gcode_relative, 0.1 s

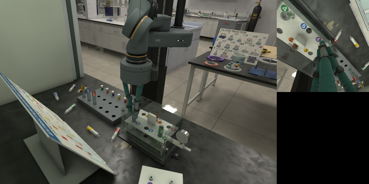R 566 -211 122, -1 0 -100, 65 -76 -1, 15. Camera 1062 -300 485, -86 17 -48, 17 98 5

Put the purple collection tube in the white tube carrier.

G91 G1 X0.0 Y0.0 Z0.0 A-0.2 B0.1 C0.0 S11.7
